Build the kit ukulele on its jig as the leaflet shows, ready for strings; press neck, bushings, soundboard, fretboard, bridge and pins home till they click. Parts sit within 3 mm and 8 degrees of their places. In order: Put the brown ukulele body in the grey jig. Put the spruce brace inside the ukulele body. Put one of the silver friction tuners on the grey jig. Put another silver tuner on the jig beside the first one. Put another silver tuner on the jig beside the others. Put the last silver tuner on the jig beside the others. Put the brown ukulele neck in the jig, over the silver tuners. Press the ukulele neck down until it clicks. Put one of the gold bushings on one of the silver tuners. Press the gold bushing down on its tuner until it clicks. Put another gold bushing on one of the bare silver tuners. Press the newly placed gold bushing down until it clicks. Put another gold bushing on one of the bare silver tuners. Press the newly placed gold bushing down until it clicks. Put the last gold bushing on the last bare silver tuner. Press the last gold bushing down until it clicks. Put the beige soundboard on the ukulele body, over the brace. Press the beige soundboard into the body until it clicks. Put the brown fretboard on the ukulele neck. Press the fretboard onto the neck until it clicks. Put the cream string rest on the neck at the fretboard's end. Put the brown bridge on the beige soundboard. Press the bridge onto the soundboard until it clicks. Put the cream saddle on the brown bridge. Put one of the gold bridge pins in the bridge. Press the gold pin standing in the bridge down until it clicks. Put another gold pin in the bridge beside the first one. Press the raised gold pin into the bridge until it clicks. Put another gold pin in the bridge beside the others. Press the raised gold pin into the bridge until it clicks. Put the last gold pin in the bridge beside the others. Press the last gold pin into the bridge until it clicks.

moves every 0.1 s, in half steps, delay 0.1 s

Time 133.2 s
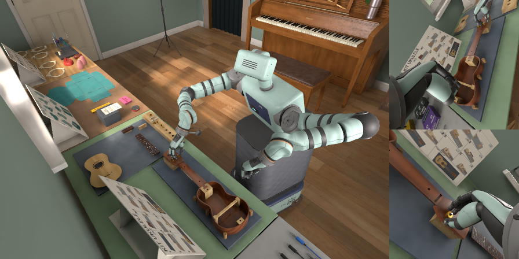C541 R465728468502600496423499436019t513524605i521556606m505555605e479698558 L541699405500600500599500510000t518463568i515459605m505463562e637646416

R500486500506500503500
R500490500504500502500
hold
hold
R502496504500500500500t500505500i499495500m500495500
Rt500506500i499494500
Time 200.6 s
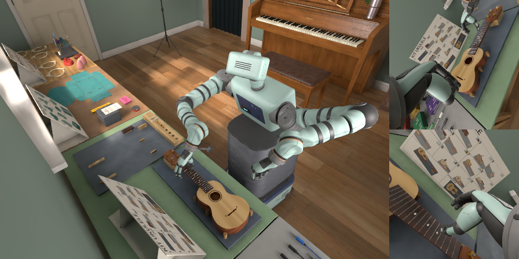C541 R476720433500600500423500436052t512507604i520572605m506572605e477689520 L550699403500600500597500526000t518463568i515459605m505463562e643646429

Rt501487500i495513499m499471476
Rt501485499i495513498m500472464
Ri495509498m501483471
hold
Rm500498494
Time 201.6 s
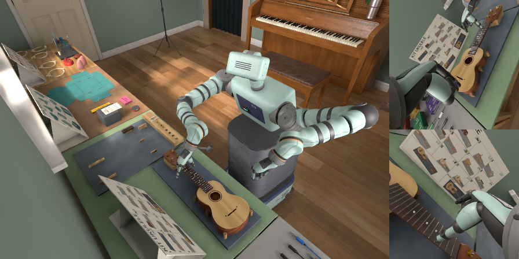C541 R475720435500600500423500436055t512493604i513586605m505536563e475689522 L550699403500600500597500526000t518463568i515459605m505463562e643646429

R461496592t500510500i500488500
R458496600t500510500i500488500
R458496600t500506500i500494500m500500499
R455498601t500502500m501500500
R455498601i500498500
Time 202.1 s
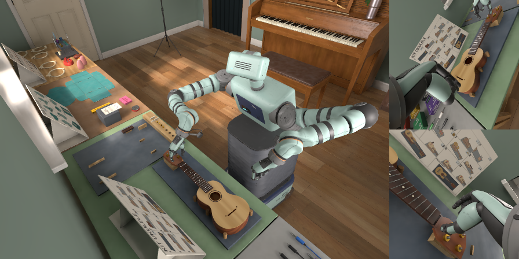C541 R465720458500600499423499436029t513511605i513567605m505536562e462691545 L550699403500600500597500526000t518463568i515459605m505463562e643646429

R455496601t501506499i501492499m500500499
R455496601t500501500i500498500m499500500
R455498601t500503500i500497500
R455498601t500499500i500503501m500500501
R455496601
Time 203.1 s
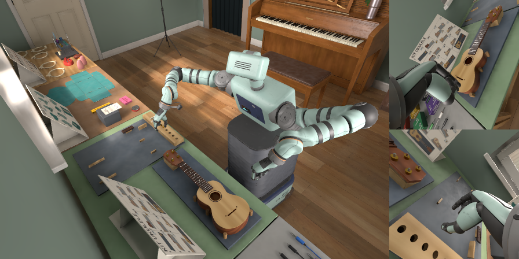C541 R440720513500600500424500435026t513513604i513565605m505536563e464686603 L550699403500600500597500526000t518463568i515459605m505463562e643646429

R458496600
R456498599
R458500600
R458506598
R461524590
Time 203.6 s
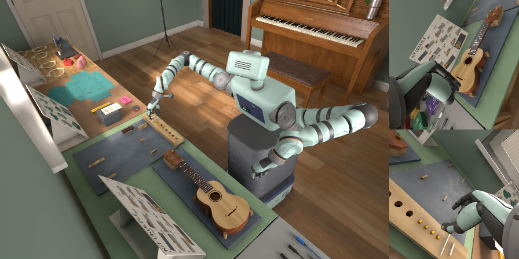C541 R427720541500600500424500435026t513513604i513566605m505536563e479670622 L550699403500600500597500526000t518463568i515459605m505463562e643646429

R466540579
R477542558
R487534537
R496518518
R499504506
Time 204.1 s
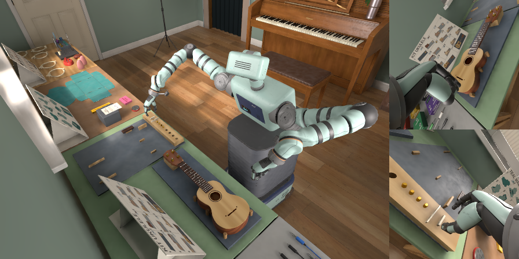C541 R419730559500600500424500435026t513513604i513566605m505536563e485662625 L550699403500600500597499526000t518463568i515459605m505463562e643646429

hold
hold
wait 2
R504496500
R506496499
hold
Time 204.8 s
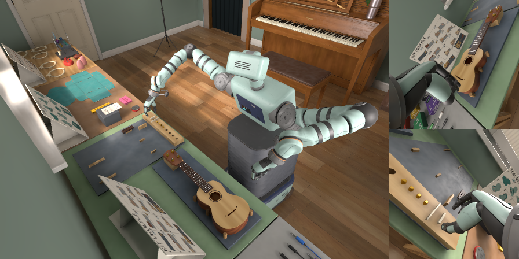C541 R419731559500600500424500435026t513513604i513566605m505536563e485663625 L550699403500600500597500526000t518463568i515459605m505463562e643646429

hold
hold
R504512500
R506526501500502500500
R506528501
R504524500
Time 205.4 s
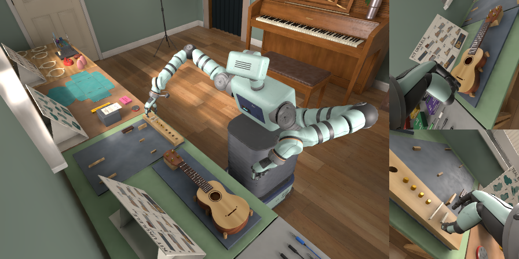C541 R419734559500600500424500435026t513513604i513566605m505536563e484664625 L550699403500600500597500526000t518463568i515459605m505463562e643646429

R504512500
hold
hold
hold
Rt500503500i500497500
Rt500505500i500495500
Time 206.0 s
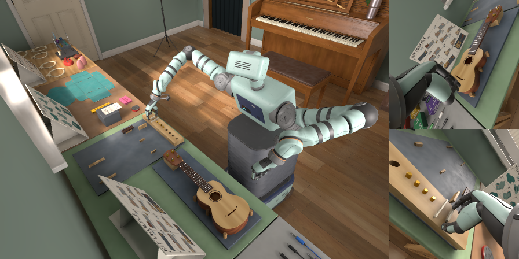C541 R420737559500600500423500436026t513513604i513566605m505536563e484665625 L550699403500600500597500526000t518463568i515459605m505463562e643646429

R500498502t500505500
Rt500504500i500495500
Rt500504500i500496500
R502498500t500504500i500496500
Rt500504500i500495500
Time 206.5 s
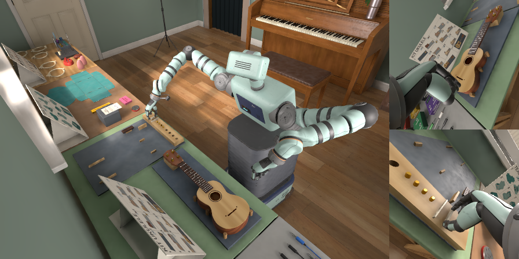C541 R420737559500600500423500436017t513519604i513561605m505536563e484666625 L550699403500600500597500526000t518463568i515459605m505463562e643646429

Rt500501500i500498500
Rt500505499i501494499m500500498
Rt500509498i501490498m500500497
Rt500510497i501489497
Rt501511497i502488497m500500497
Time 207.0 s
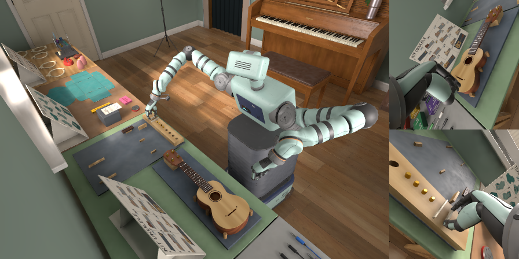C541 R420737559500600500423500436015t513520604i513559605m505536560e484666625 L550699403500600500597500526000t518463568i515459605m505463562e643646429

Rt501511498m500500497
hold
Rm500500497
R502494500
R504480498
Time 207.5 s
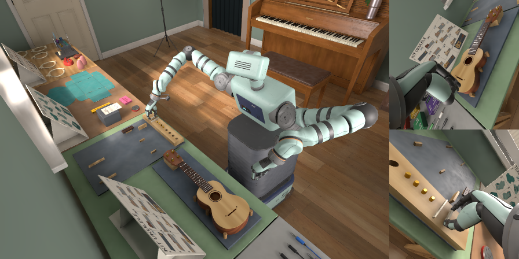C541 R420737559500600500423500436014t513521604i513558605m505536556e484666625 L550699403500600500597500526000t518463568i515459605m505463562e643646429

R505462493m500500498
R513442477
R521430460
R532438437i500489497m500501499
R540456420
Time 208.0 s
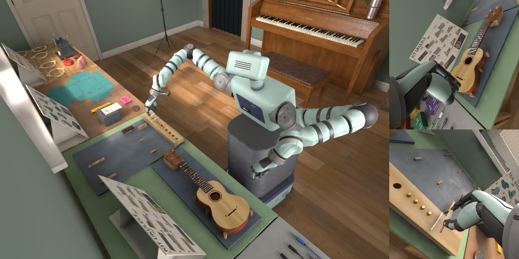C541 R423724552500600500423500436014t513521604i514558605m505536554e485663624 L550699403500600500597500526000t518463568i515459605m505463562e643646429

R543474413e451568476
R544488407e441576459
R546494405e439572442
R546496405
R546498405
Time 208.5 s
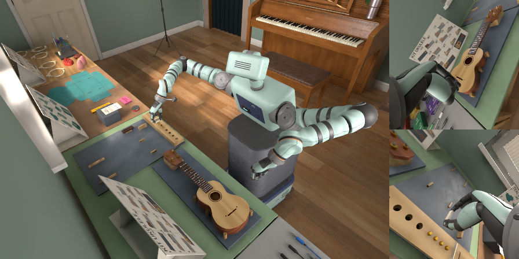C541 R435720526500600501423500436015t513521605i512558605m505537553e472679616 L550699403501600500597499526000t518463568i515459605m505463562e643646429

R548498407
R548496407
R546496407
R546498407
R546498405
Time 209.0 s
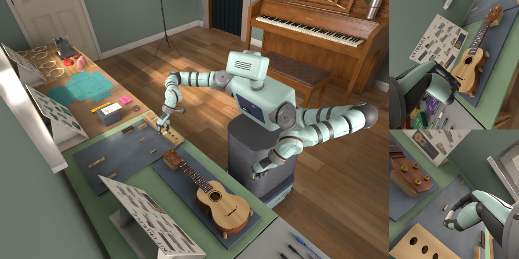C541 R447720500500600501423500436015t513521605i512558605m505537553e460690591 L550699403501600500597499526000t518463568i515459605m505463562e643646429

R546496405
R546496407
R545496409
R545498409
R545502411
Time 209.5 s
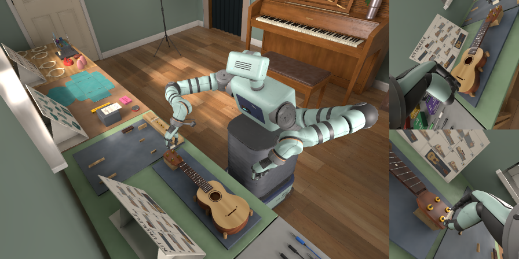C541 R460720473500600501423501436015t513520605i512558605m505537553e458691562 L550699403501600500597499526000t518463568i515459605m505463562e643646429

R540506418
R529514441
R518520464
R508512485
R502502498
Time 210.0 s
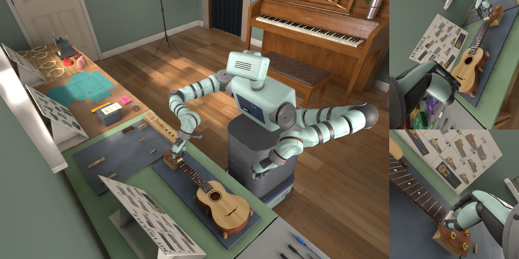C541 R468724455500600501423501436015t513520605i512558605m505537553e464692541 L550699403500600500597500526000t518463568i515459605m505463562e643646429

hold
hold
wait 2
R497496506
hold
hold
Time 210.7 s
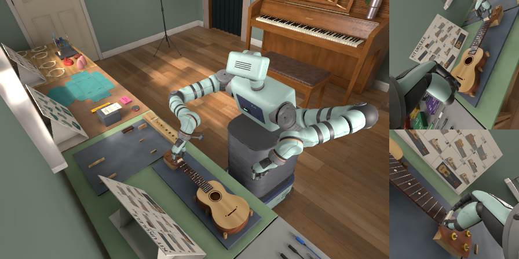C541 R468724456500600500423500436015t513520605i512558605m505537553e464693541 L550699403500600500597500526000t518463568i515459605m505463562e643646429

hold
R502498502498500502500
R502502502494500503500
R503504504489500507500
R503502504487500508500
R503504504491500507500
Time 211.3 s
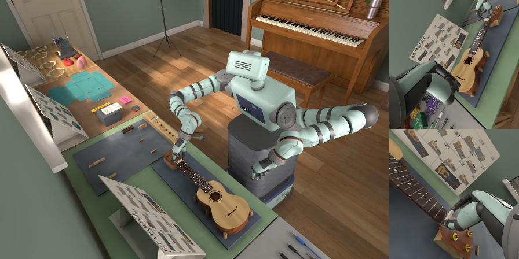C541 R468725455497600496424495436015t513520605i512558605m505537553e463694543 L550699403500600500597500526000t518463568i515459605m505463562e643646429

R502506504
R502506502498500500500
R502506502
R502504504
R502500504
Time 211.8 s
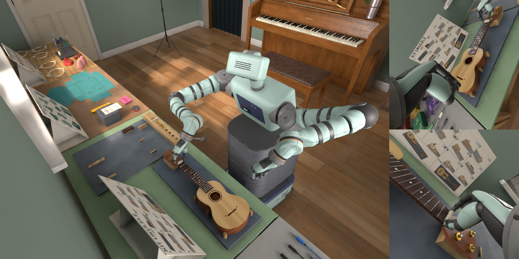C541 R468727455494599491424490436015t513520605i512558605m505537553e463697544 L550699403500600500597500526000t518463568i515459605m505463562e643646429

R502498504
R503498504
R502498504502500496500
R500498502507500493500
R498498500507500491500
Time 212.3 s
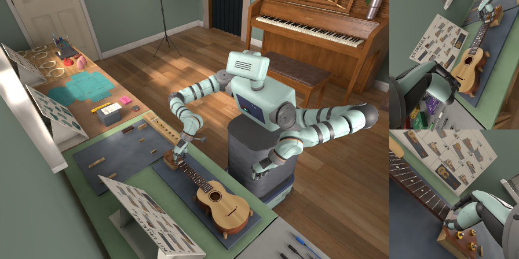C541 R469728456495600492424491436015t513521605i512558605m505537553e463697544 L550699403500600500597500526000t518463568i515459605m505463562e643646429

R500498500507500489500
R500498502507500491500
hold
R500498502
hold
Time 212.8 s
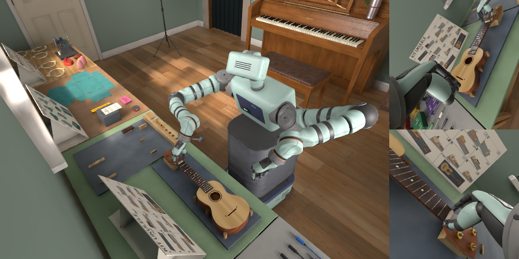C541 R468728456503600499423501436015t513520605i512558605m505537553e463696543 L550699403500600500597500526000t518463568i515459605m505463562e643646429

hold
Rt500509498i501492499m500500499
Rt500503500i501497500m500500499
Rt500499500i500501500m500500501
Rt500498500m500500501
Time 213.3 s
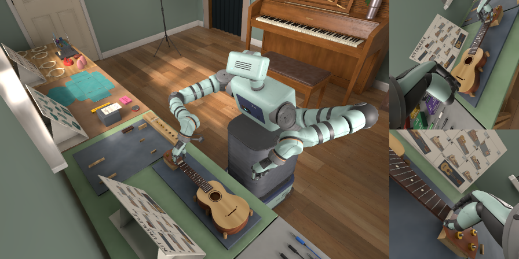C541 R468728456503600499423501436015t513520605i512559605m505537553e463696543 L550699403500600500597500526000t518463568i515459605m505463562e643646429

Rt500498500i500502500
Rt500498500i500502500
Rt500495500i500505500m500500501
Rt500496500i500505500m500499504
Rm500499506
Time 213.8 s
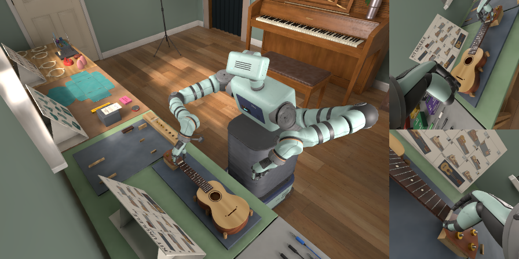C541 R468728456503600499423501436020t512517605i512562605m505537554e463696543 L550699403500600500597500526000t518463568i515459605m505463562e643646429

Ri500501500m500499506
R502494502m500500505
R502480502
R500466502
R500460502
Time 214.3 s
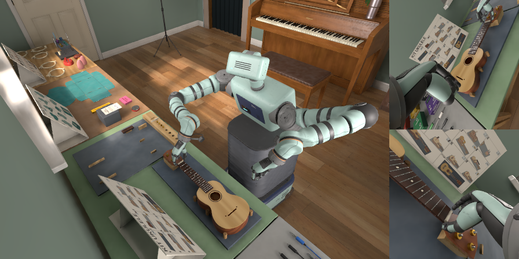C541 R468727456503600499423501436024t512514605i512565605m505536562e463695542 L550699403500600500597500526000t518463568i515459605m505463562e643646429

R502464504
R502476504
hold
hold
R500498502
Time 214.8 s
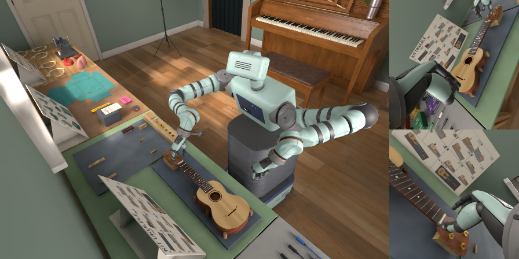C541 R469720456503600499423501436024t512514605i512565605m505536562e463691542 L550699403500600500597500526000t518463568i515459605m505463562e643646429

Ri501500500
Rt500498500i501503501m500500504
Rt500490501i503512502m499504520
Rt500482500i504519500m499524537
Rt500479498i505518498m500544537
Rt500485497i505513497m501545522
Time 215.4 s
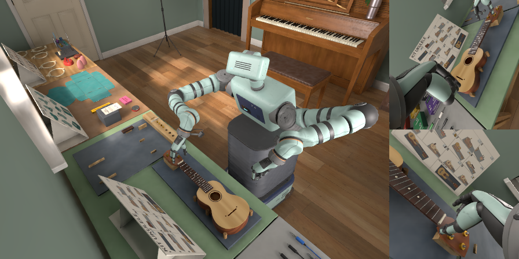C541 R468720456503600499423501436049t512501606i516580607m504547592e463691542 L550699403500600500597500526000t518463568i515459605m505463562e643646429

Rm501533506
Rm501516500
Rt500498500
hold
Rm500501500
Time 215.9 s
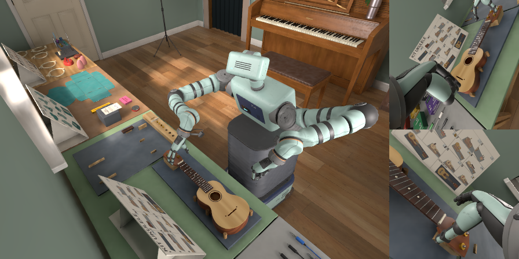C541 R468720456503600499423501436081t512489603i520589604m505589605e463691542 L550699403500600500597500526000t518463568i515459605m505463562e643646429

R497496506
R484496518
R467498536
R451498554
R438496565
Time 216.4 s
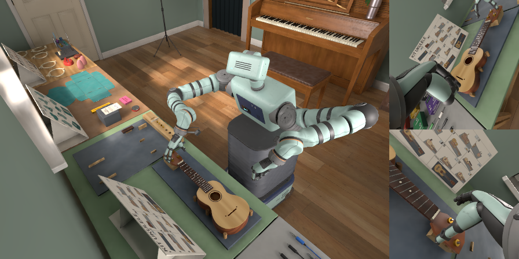C541 R463720461503600498423501436081t512489603i520589604m505589605e462691546 L550699403500600500597500526000t518463568i515459605m505463562e643646429

R431496572
R429496574502502502500
R429498574
R429498574e498512568
R429496574
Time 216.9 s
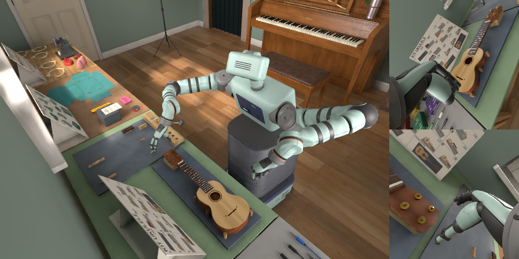C541 R443720480502600499423501436081t512489603i520589604m505589605e458692567 L550699403500600500597500526000t518463568i515459605m505463562e643646429

R429498574
R429498574
R431498574
R431498574502500502500
R429496574
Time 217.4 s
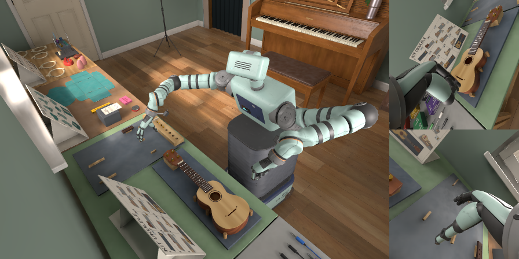C541 R423720500502600499423501436081t512489603i520589604m505589605e459693585 L550699403500600500597500526000t518463568i515459605m505463562e643646429

R429496574
R429498574
R429498574
R431498574500502502500
R433508570
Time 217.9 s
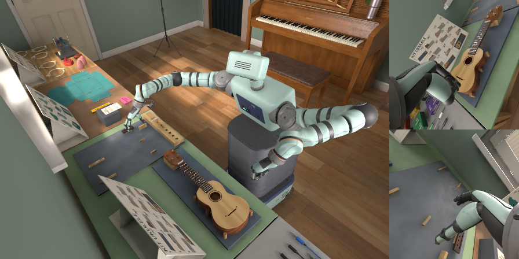C541 R403720520502600499423501436081t512489603i520589604m505589605e461692595 L550699403500600500597500526000t518463568i515459605m505463562e643646429

R435522569
R442540559502500502500
R452554551
R465548536
R479534524
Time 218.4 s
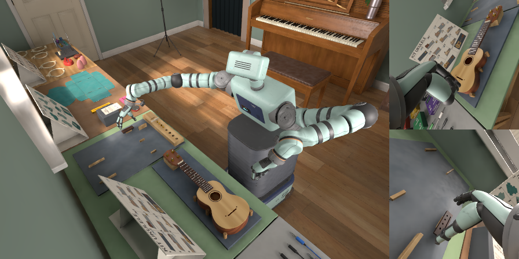C541 R386730537501600500423501436081t512489603i520589604m505589605e462696596 L550699403500600500597500526000t518463568i515459605m505463562e643646429

R493514511
R500502504
hold
hold
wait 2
R504496498
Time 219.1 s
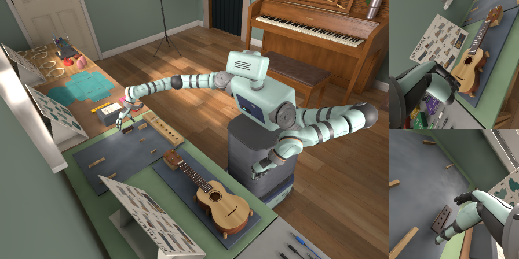C541 R384734539500600500423500436081t512489603i520589604m505589605e462698595 L550699403500600500597500526000t518463568i515459605m505463562e643646429

R506496499
hold
hold
hold
R498514500
R496530500
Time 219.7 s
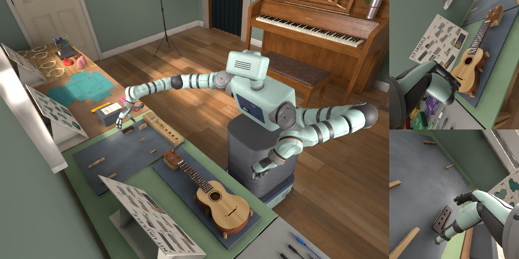C541 R384734539500600500423500436081t512489603i520589604m505589605e462698595 L550699403500600500597500526000t518463568i515459605m505463562e643646429

R498532502
R500524502
R502512500
hold
hold
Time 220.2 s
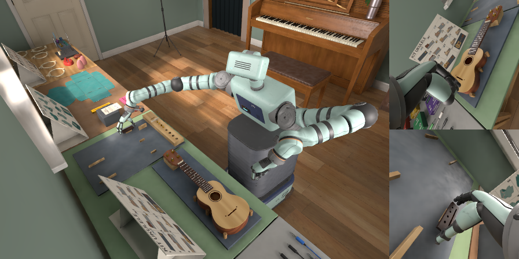C541 R383741539500600500423500436081t512489603i520589604m505589605e462702594 L550699403500600500597500526000t518463568i515459605m505463562e643646429

hold
Rt500505501i500491501m500494500
R502496502t500511501i500486501m500488500
Rt500508501i500493501m500487500
Rt500506500i500495500m500495500
Rt500504501i500497500
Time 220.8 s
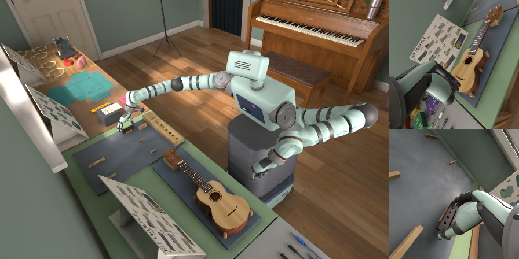C541 R383741539500600500423500436072t513496604i520580605m505579605e462702594 L550699403500600500597500526000t518463568i515459605m505463562e643646429

Rt500510501i500494500m500497500
Rt501516502i500492501m500494500
Rt501518502i500491501m500493500
Rt501518501i499490501m500492500
hold
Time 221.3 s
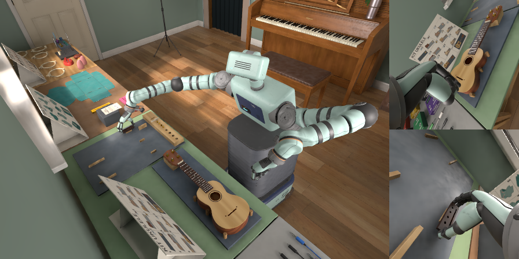C541 R383741539500600500423500436069t513497605i520579605m505579605e462702594 L550699403500600500597500526000t518463568i515459605m505463562e643646429

hold
R504482500
R506462499
R520444488500504500500
R533432476500508500500
R547428465500512500500
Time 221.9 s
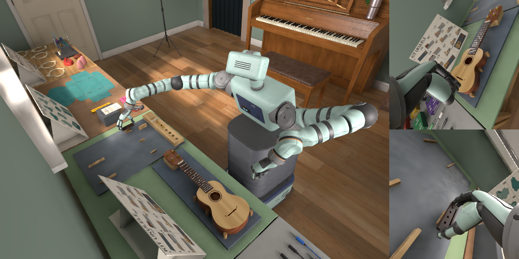C541 R385735537500600500422500437069t513498604i520579605m506579605e462698595 L550699403501600500597499526000t518463568i515459605m505463562e643646429

R558432457500516500500
R569450448500520500500
R578470441500522500500
R580484437498524498500
R582492435498524498500
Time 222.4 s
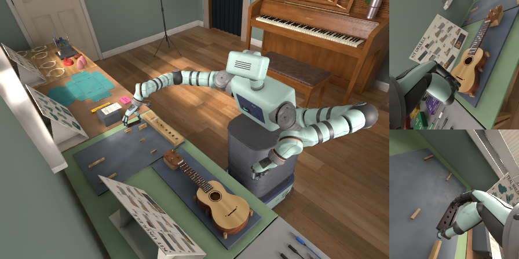C541 R402720525499600500413499451069t513498604i520579605m506579605e462691598 L550699403501600500597499526000t518463568i515459605m505463562e643646429

R582498435500522498500
R582498435500522498500
R582496435500524500500
R582496437500524500500
R580496439498524498500
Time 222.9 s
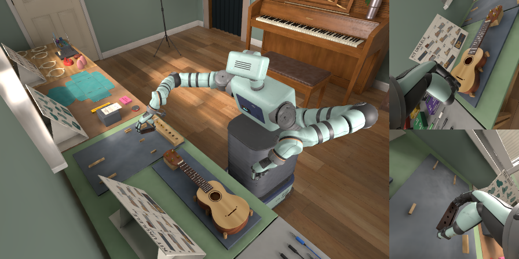C541 R424720507499600500404499472069t513498604i520579605m506579605e459690586 L550699403501600500597499526000t518463568i515459605m505463562e643646429

R575496443498522498500
R558496455500516500500
R540498471500512500500
R522498487
hold
